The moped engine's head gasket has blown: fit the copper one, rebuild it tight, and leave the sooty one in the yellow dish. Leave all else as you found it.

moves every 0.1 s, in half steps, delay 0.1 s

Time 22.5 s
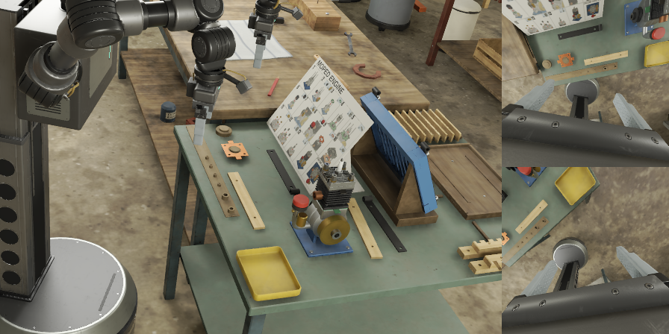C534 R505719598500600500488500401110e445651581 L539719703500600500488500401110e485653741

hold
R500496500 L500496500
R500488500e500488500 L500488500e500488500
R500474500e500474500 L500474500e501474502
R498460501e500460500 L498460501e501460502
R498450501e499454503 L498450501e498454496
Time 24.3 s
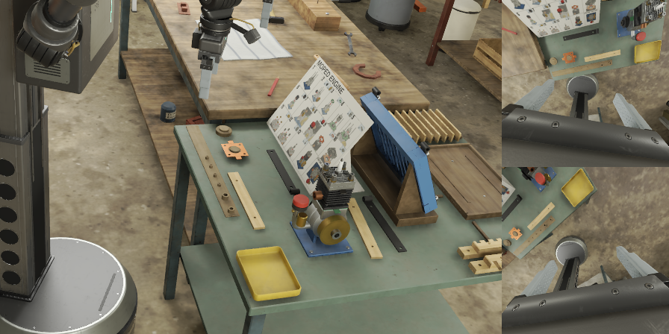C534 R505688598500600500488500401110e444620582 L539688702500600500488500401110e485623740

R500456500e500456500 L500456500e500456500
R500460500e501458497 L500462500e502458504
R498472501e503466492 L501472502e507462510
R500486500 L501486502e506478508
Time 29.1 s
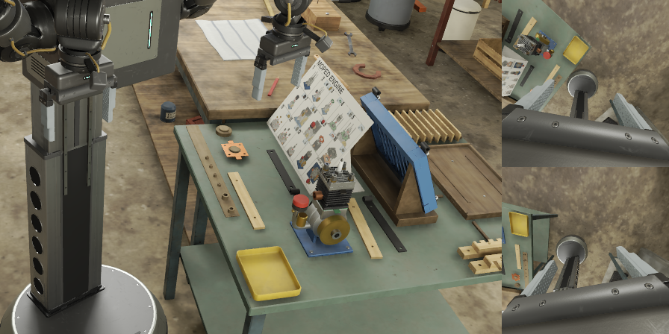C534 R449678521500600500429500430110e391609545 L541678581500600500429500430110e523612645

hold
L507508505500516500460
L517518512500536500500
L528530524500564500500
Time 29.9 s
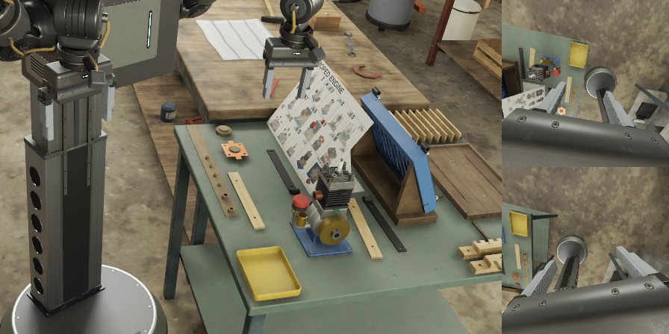C534 R448677522500600500429500430110e391609545 L547685588500600500402500482070e531611653

L547552544500620500500e559524537
L546552542500620500500e556526535
L545550544500618500500e553528534
L545550544500618500500e553532534
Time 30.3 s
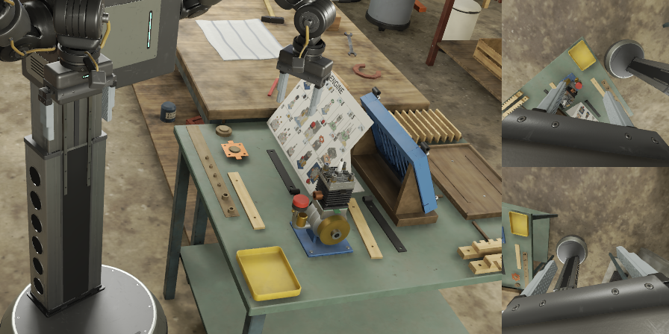C534 R449677522500600500429500430110e391610546 L556696597500600500420500560070e544616660

L546550546500620500500e551532535
L547552544500622500500e548532532
L547552544500620500500e544534534
L546552542500620500500e544538534
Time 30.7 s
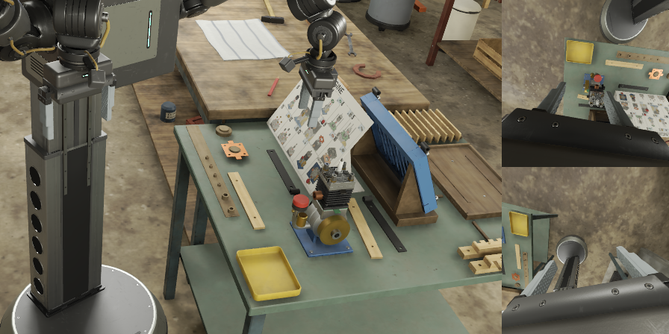C534 R449677522500600500429500430110e391609546 L566706606500600500490500599070e554622667

L544552543500618500500e540536534
L545550544499618498500e537534533
L545552544499620498500e538540535
L545550544500622500500e533540535
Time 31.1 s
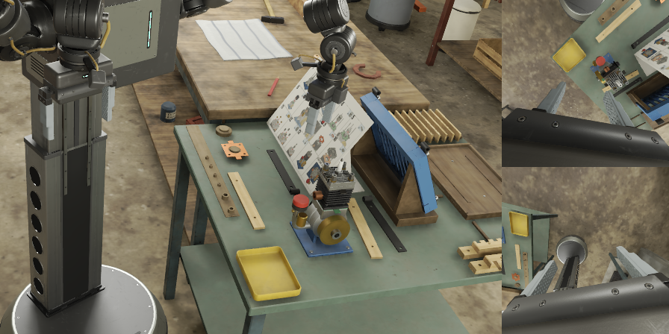C534 R449677522500600500429500430110e391609545 L575717614500600500566500575070e562630674

L545552544500620500500e531540534
L547552544500620500500e531544534
L545552544500620500500e532546536
L545550544500620500500e527542531
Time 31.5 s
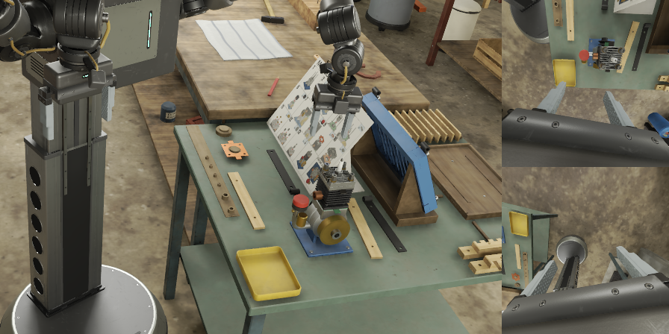C534 R449677522500600500429500430110e391610546 L585728624500600500600500492070e571641682

L545550544499620498500e524542530
L543548541499614498500e519536528
L540546538500606500500e518538527
L531534529500582500500e513528520
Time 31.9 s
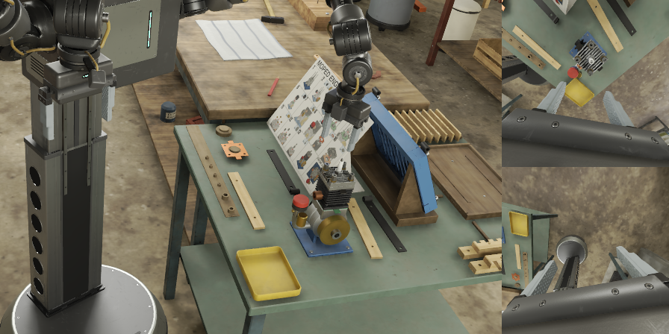C534 R449677522500600500429500430110e391610545 L593737632500600500570500429070e574646687

L519524520500556500500e507516510
L511510508500528500500
L504502503
hold
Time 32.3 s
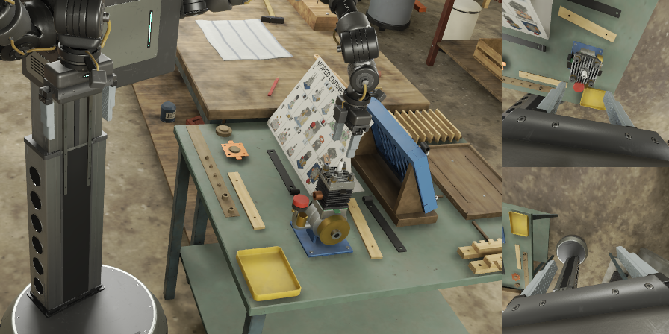C534 R449677522500600500429500430110e391609545 L598743636500600500534500406070e576650689

L498500501
hold
L498500496500500500460
L495496487500500500460
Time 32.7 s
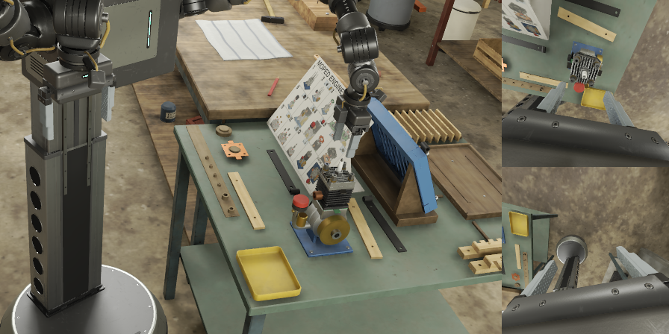C534 R449677522500600500429500430110e391609545 L598743636500600500533500406070e576650689

L491500478500500500460
L489510470500502500460
L490528471500502500470
L495548482
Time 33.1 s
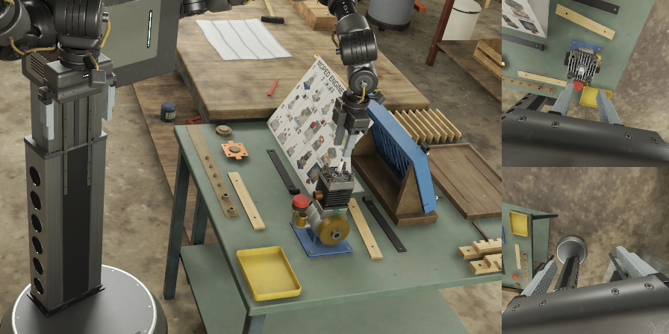C534 R449677522500600500429500430110e391609545 L596744632500600500532500405029e575652684

L497564495500502500500
L499570498
L500564500
L500554500
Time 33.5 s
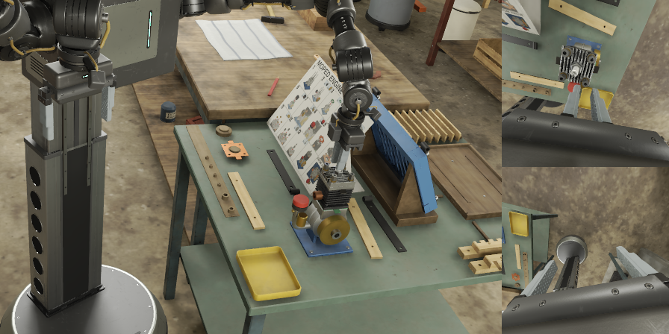C534 R449677522500600500429500430110e391609545 L596756630500600500531500405020e577660681

L500538500
L500524500
L500510500
L498504501
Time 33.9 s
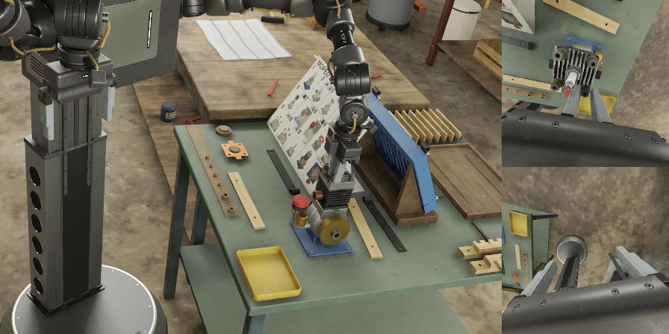C534 R449677522500600500429500430110e391609545 L596763630500600500532500405020e577663681

hold
L500500500500500500480
hold
hold
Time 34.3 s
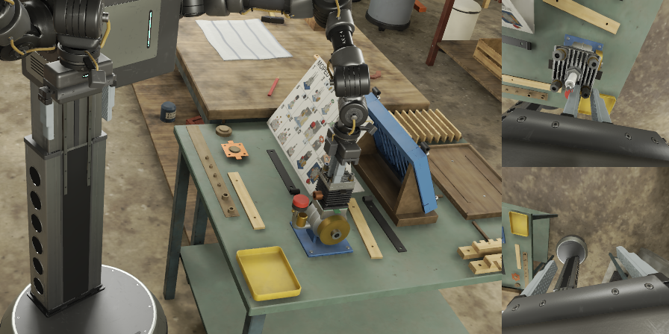C534 R449677522500600500429500430110e391609545 L596764630500600500532500405020e577663681

hold
hold
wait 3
L500500500499452498500
L500500500499402498500
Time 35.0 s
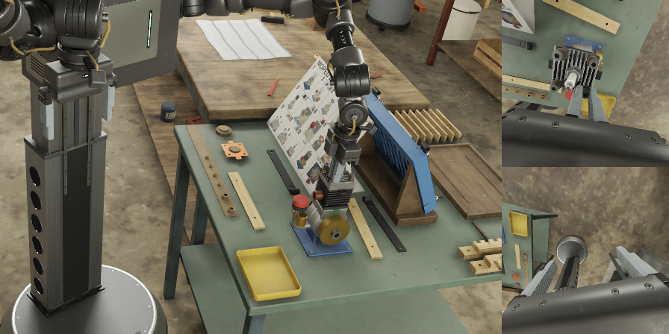C534 R449677522500600500429500430110e391609545 L596764630500600500532500405012e577663681

L500500500500374500500
L500500500500372500500
L500500500500372500500
L500500500500372500500e503518505
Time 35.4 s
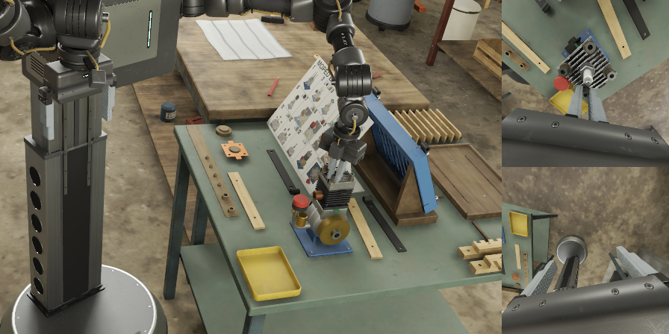C534 R449677522500600500429500430110e391609545 L596764630500600500593500463012e579669683

L500500500500372500500
L500500500500370500500
L500500500500372500500e501508502
L500500500500372500500
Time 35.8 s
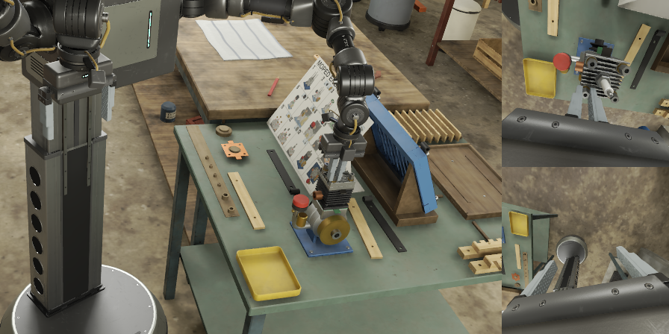C534 R449677522500600500429500430110e391610546 L596764630500600500593500538012e579672684

L500500500500372500500e499496498
L500500500500372500500
L500500500500372500500e499494498
L500500500500370500500
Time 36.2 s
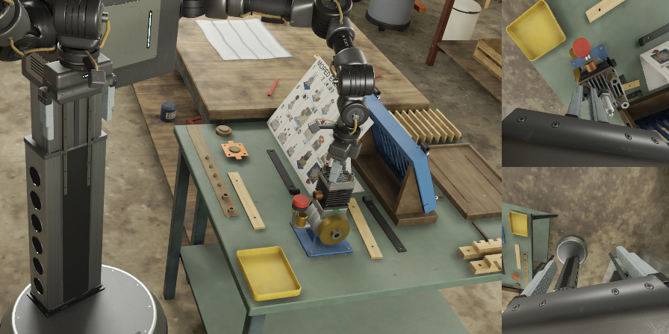C534 R449677522500600500429500430110e391610546 L596764630500600500529500596012e579672684

L500500500500372500500e500496500
L500500500500372500500
L500500500500372500500e499494498
L500500500500372500500
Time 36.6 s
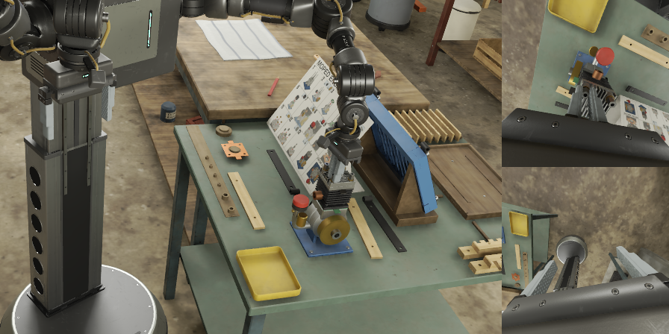C534 R449677522500600500429500430110e391609545 L596764630500600500444500583012e579672684

L500500500500372500500e500500500
L500500500500370500500e500498500
L500500500500372500500e500496500
L500500500500372500500e500498500
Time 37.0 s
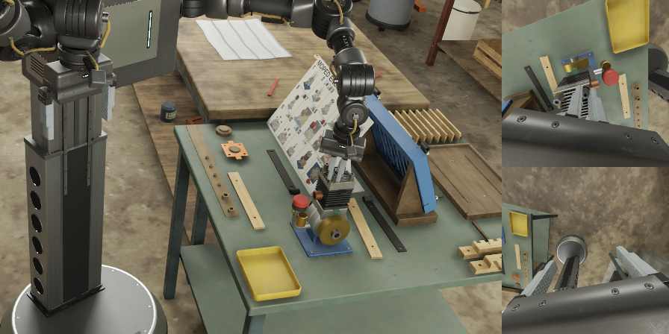C534 R449677522500600500429500430110e391609546 L596764630500600500400500509012e579672684

L500500500500372500500e500500500
L500500500500380500510e500498500
L500500500500420500509
L500500500500466500500
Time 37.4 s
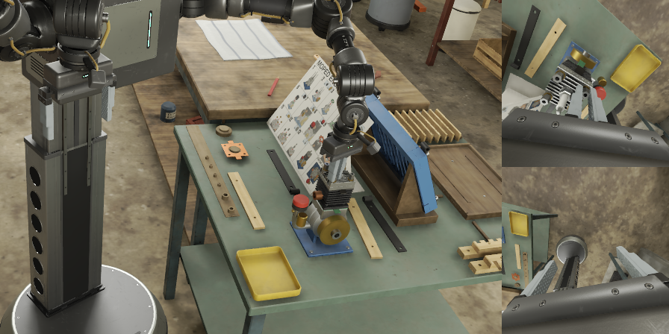C534 R449677522500600500429500430110e391610546 L596763630500600500429500430012e579672684

hold
L500498500500508500500
L500498500500550500500
L500500500500594500500e498484496
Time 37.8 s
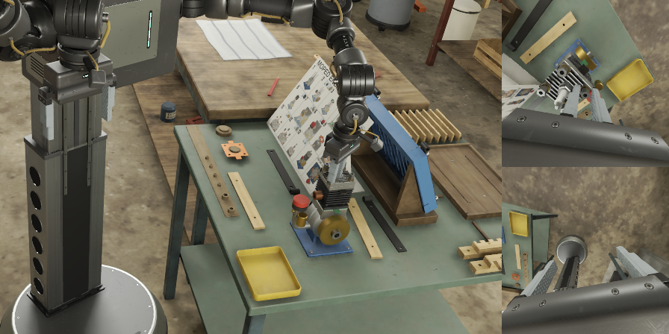C534 R449677522500600500429500430110e391610546 L596764630500600500439500421021e579672684

L498500501500620500500
L498500501500626500500e495472491
L500500500500626500500
L500500500500628500500e497488495
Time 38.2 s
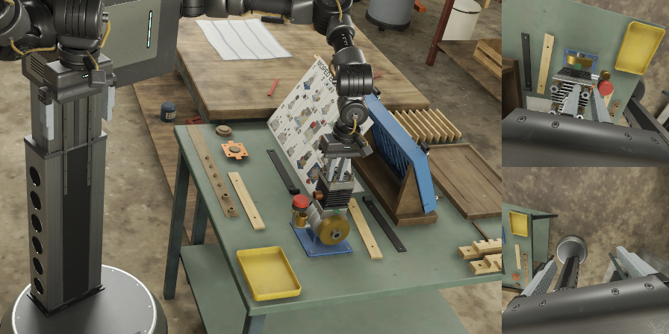C534 R449677522500600500429500430110e391609545 L596764630500600500400500492021e578667683

L500498500500626500500
L501498502500626500500e500500500
L501498502500628500500
L498502501500626500500e501504502
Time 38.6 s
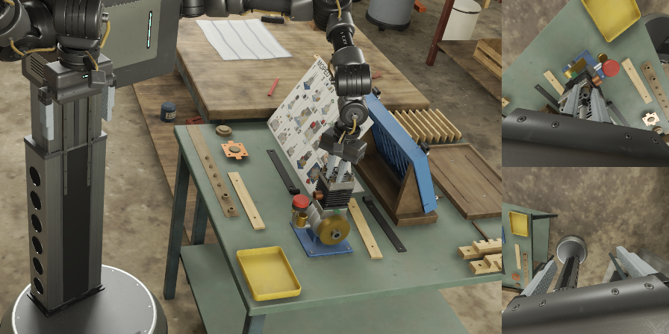C534 R449677522500600500429500430110e391610546 L596763630500600500423500564021e578666682

L500500500500626500500
L500500500500626500500e501504502
L502498499500628500500e501502502
L498500501500628500500
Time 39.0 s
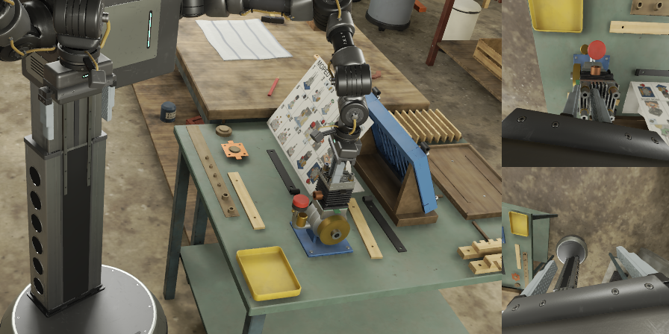C534 R449677522500600500429500430110e391610546 L596763630500600500499500600021e578666682

L500500500500626500500e500500500
L500500500500626500500
L500500500500626500500e502508504
L500498500500626500500
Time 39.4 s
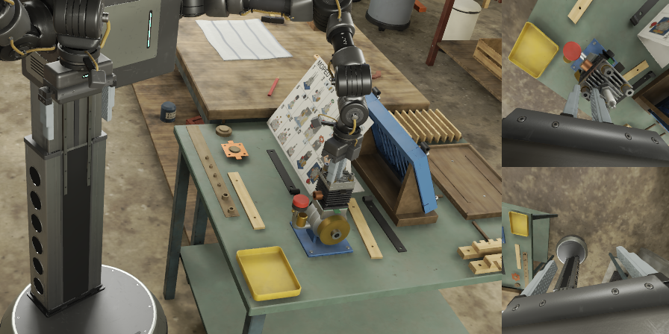C534 R449677522500600500429500430110e391609545 L596764630500600500576500565021e578666682

L501500502500626500500e501504502
L500500500500626500500
L500500500498628501500e501504502
L500500500500626500500
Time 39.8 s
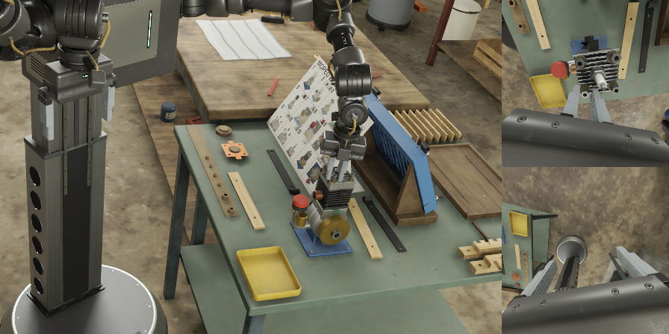C534 R449677522500600500429500430110e391609545 L596764630500600500599500484021e578666682

L500500500500626500500
L498498501500618500479
L498498501500580500500
hold
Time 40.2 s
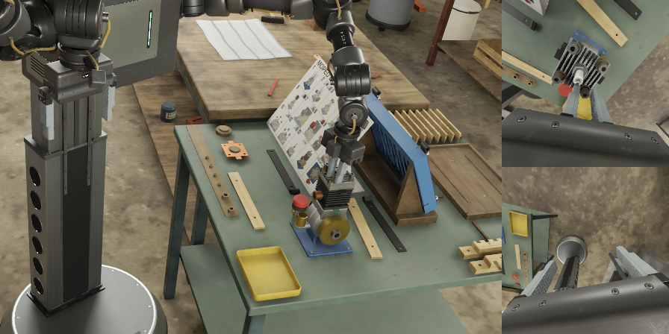C534 R449677522500600500429500430110e391609545 L596763630500600500553500415020e578664681

hold
L500500500500492500500
L500500500500452500500
L500500500500406500500
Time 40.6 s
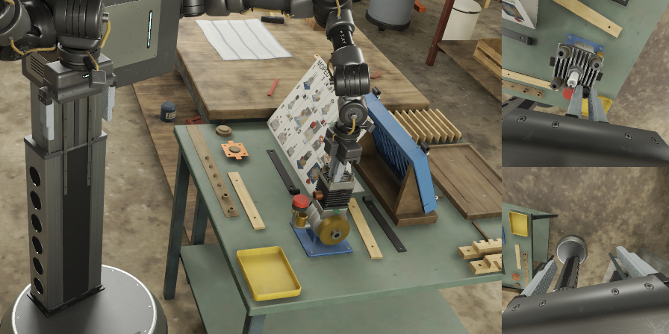C534 R449677522500600500429500430110e391609545 L596763630500600500541500409012e578664681

L500500500500380500500
L500500500500376500500
L500500500500372500500
L500500500500374500500
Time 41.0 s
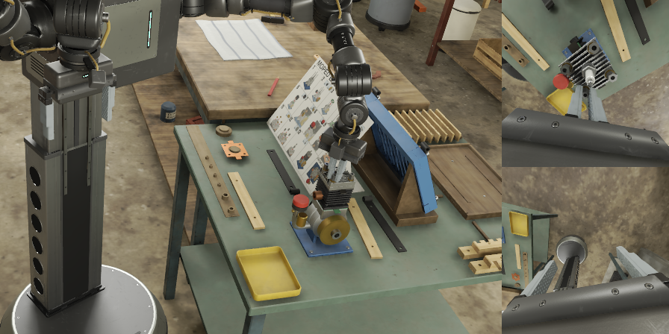C534 R449677522500600500429500430110e391609545 L596763630500600500591500459012e579668683

L500500500500374500500
L500500500500374500500e502512504
L500500500500372500500e500500500
L500500500500374500500
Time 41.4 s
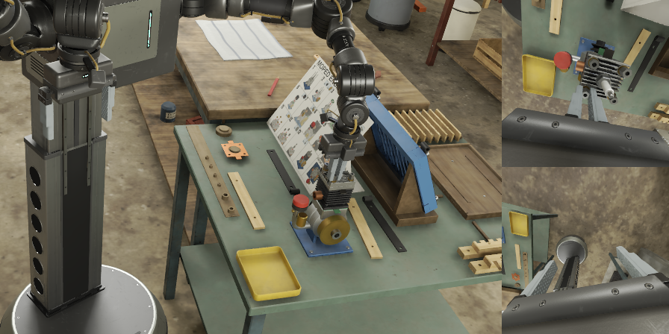C534 R449677522500600500429500430110e391609545 L596763630500600501590500544012e579672684

L500500500500374500500e500500500
L500500500500374500500e500500500
L500500500500374500500e499496498
L500500500500374500500
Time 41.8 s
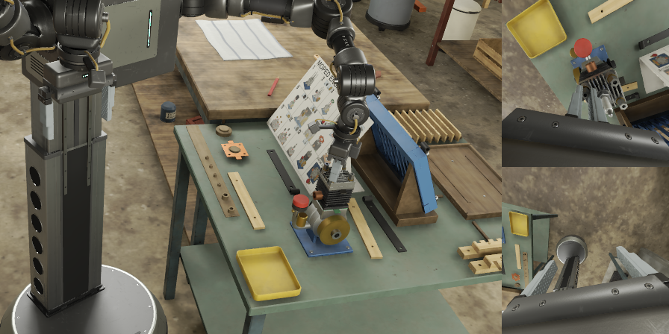C534 R449677522500600500429500430110e390609545 L596763630500600500525500597012e579672684

L500500500500374500500e499498498
L500500500500374500500
L501500502500374500500e498494496
L501500502500374500500
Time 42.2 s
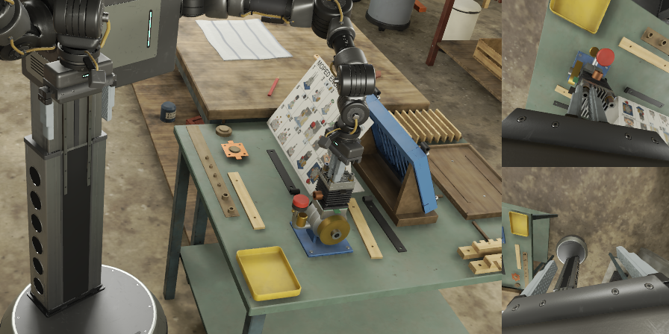C534 R449677522500600500429500430110e390609545 L596763630500600500441500581012e579672684

L501500502500372500500e498494496
L501500502500374500500
L501500502500374500500e499498498
L501500502500374500500e499500498
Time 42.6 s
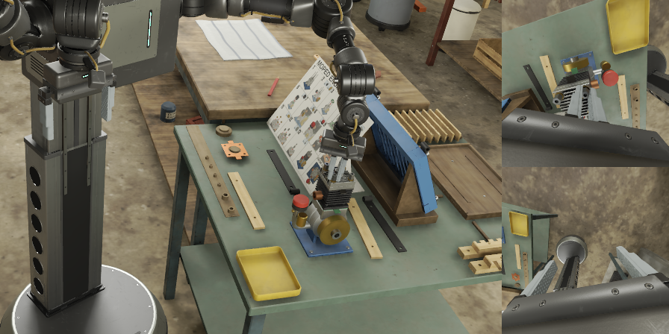C534 R449677522500600500429500430110e390609545 L596763630500600500400500507012e579672685

L500500500500372500500e499494498
L500500500500380500500
L500500500500424500500e500500500
L498500501501468502500
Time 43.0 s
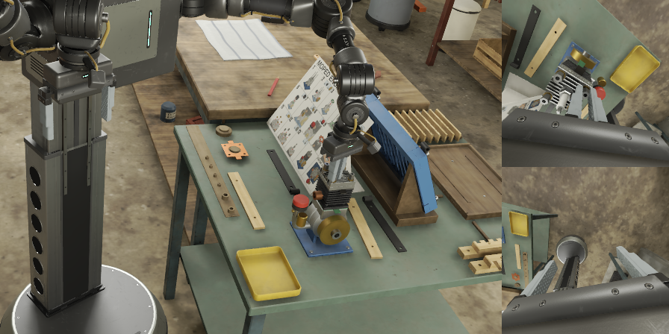C534 R449677522500600500429500430110e391609545 L596763630500600500429500429012e579672685

hold
hold
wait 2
L498500501500500500510
L498500501500500500509
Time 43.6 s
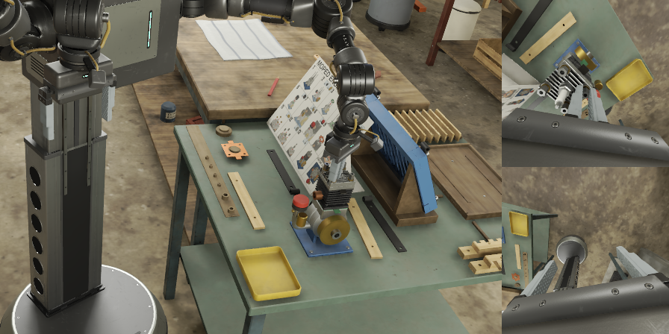C534 R449677522500600500429500430110e391609545 L596763630500600500440500420012e579672685

hold
hold
L500500500500508500500
L500500500500548500500
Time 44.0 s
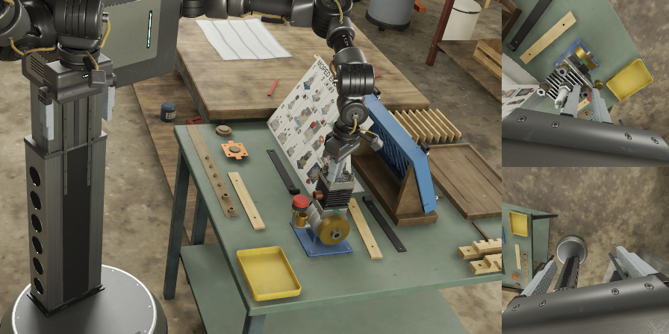C534 R449677522500600500429500430110e391609545 L596763630500600500440500420021e579672685

L500500500500594500500
L500498500500620500500e496476493
L500498500500626500500
L500498500500628500500
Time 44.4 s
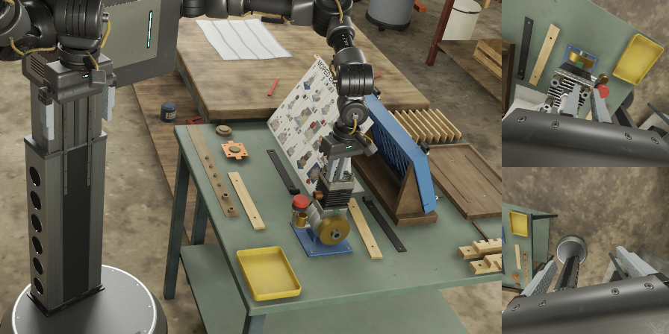C534 R449677522500600500429500430110e391609545 L596763630500600500408500460021e579670684

L500500500500628500500
L500500500500626500500e498492496
L500500500500626500500e500502500
L501500502500626500500
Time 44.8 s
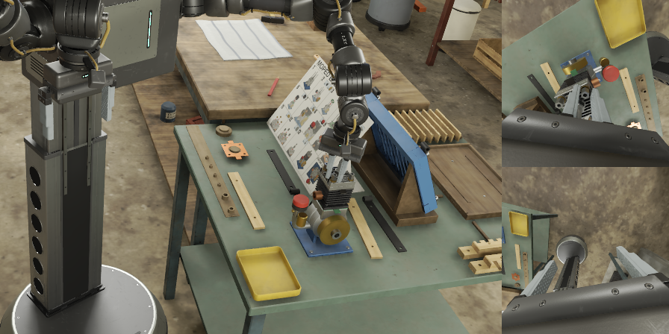C534 R449677522500600500429500430110e391610545 L595763630500600500416500555021e578667682

L501500502500626500500e500500500
L500498500499628498500
L500500500500626500500e501502502
L500498500500624500500
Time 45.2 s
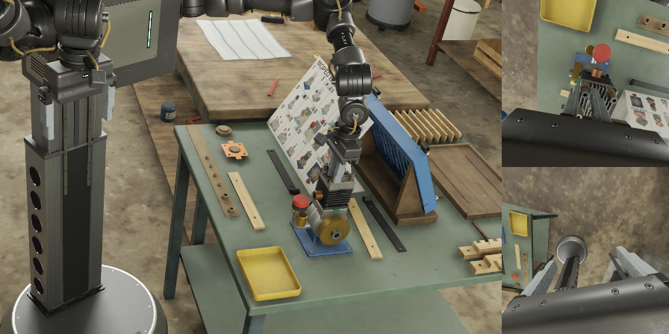C534 R449677522500600500429500430110e391609546 L596763630500600500478500598021e578666682

L500500500500626500500e501504502
L500500500500628500500
L500500500500626500500e501504502
L500498500500626500500
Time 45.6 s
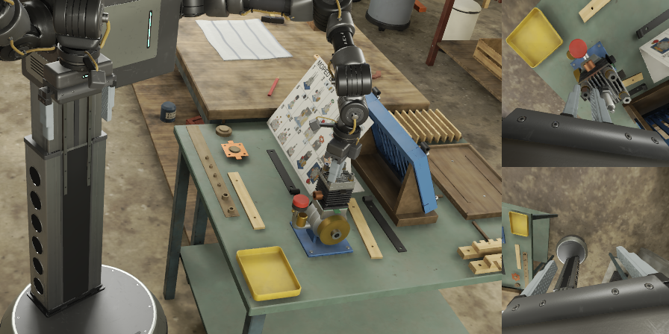C534 R449677522500600500429500430110e391609545 L596763630500600501568500573021e578666682

L498500501500626500500e501504502
L500500500500626500500
L500500500500626500500e501504502
L500498500498628501500e501504502
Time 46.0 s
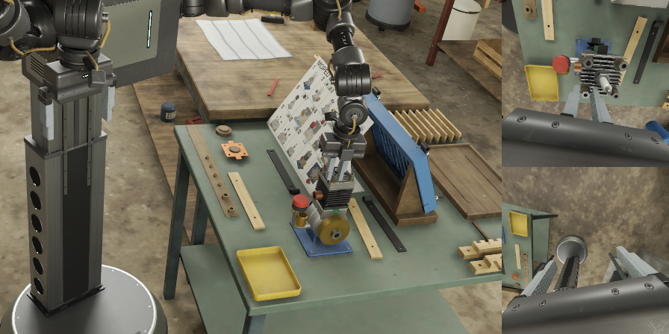C534 R449677522500600500429500430110e391609545 L596763630500600501600500506021e578666682

L499500503500626500500
L501500502500626500500
L500500500500618500479
L499500498500578500500
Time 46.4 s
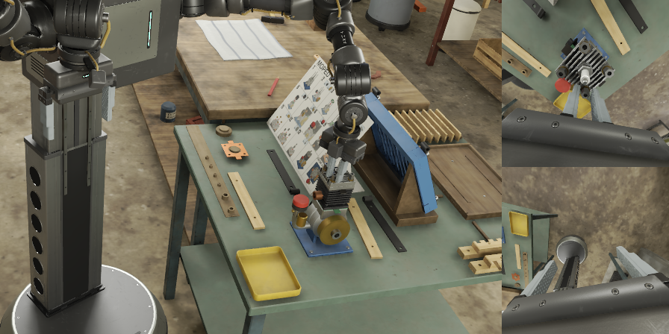C534 R449677522500600500429500430110e391610545 L596763630501600500568500427021e578665682

L499500498500534500500
hold
L500500500500492500500
L500500500500450500500
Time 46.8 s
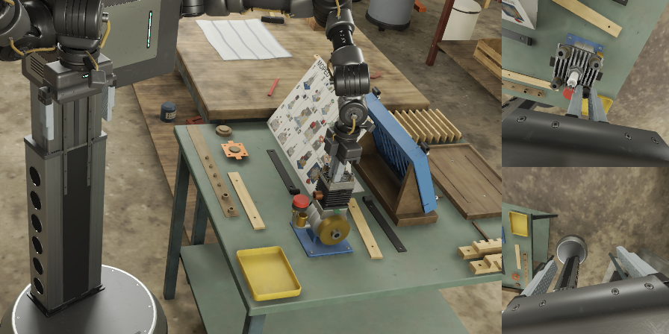C534 R449677522500600500429500430110e391609545 L596763630500600500539500408012e577663681

L500500500500406500500
L500500500500380500500
L500500500500376500500
L500500500500374500500
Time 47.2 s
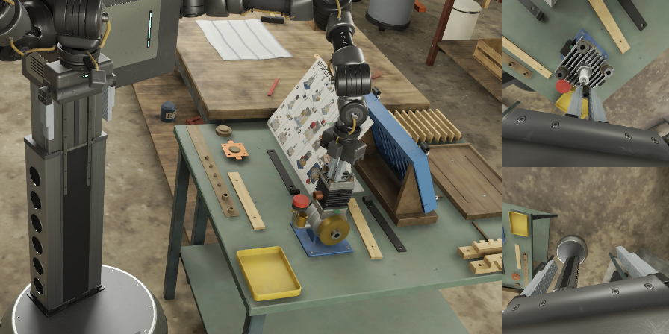C534 R449677522500600500429500430110e391610545 L596763630500600500580500440012e578666682

L500500500500374500500
L500500500500374500500
L500500500500372500500e501508502
L500500500500374500500
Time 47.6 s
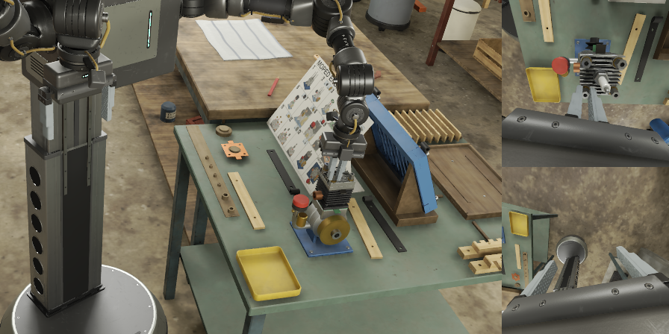C534 R449677522500600500429500430110e391610545 L596763630500600500597500523012e579671684

L500500500500374500500e500500500
L500500500500372500500e500500500
L500500500500372500500e499494498
L500500500500374500500
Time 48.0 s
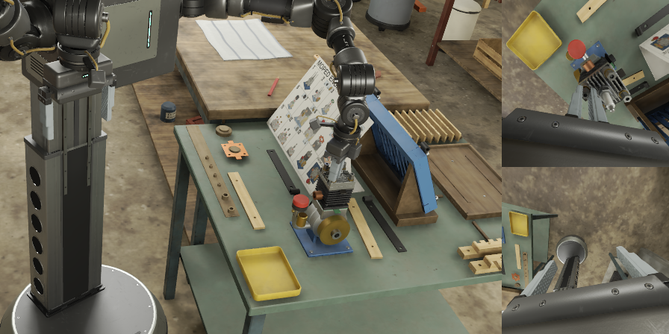C534 R449677522500600500429500430110e391609545 L596763630500600500545500589012e579672684

L500500500500374500500e500502500
L500498500500372500500e499498498
L500498500500374500500e499496498
L500500500500374500500e499500498
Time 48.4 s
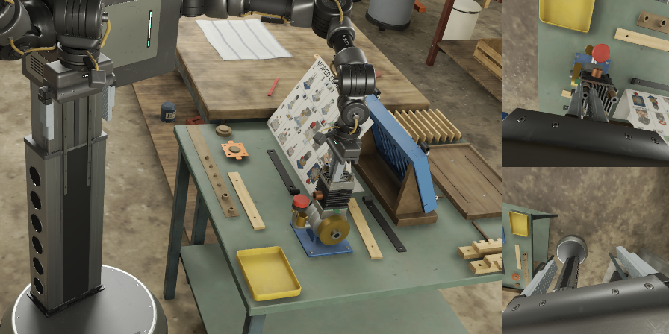C534 R449677522500600500429500430110e391609545 L596763630500600500460500592012e579672684

L501500502500372500500e499498498
L501500502500372500500e499498498
L501500502500372500500
L501500502500374500500e500500500
